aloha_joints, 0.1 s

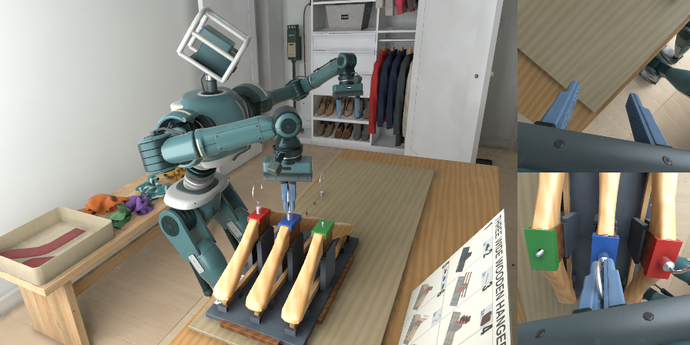R joints 116 61 -102 90 -77 101 102, 469 -362 216, 0 1 -100, -95 -30 0, 3. L joints 81 78 -52 103 104 -106 149, 402 386 233, 13 -22 -97, -87 -50 0, 58. Torso joints 346. Base. Camera 820 -1149 678, -44 81 -40, 89 46 -6
[1.412, 1.364, -0.916, 1.805, 1.808, -1.847, 2.600, 0.53, 2.032, 1.058, -1.783, 1.568, -1.340, 1.761, 1.777, 0.03, 0.346, 0.000, 0.000, 0.000]

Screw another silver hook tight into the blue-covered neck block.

[1.408, 1.366, -0.917, 1.808, 1.808, -1.841, 2.599, 0.53, 2.059, 1.058, -1.824, 1.575, -1.329, 1.740, 2.281, 0.00, 0.347, 0.000, 0.000, 0.000]
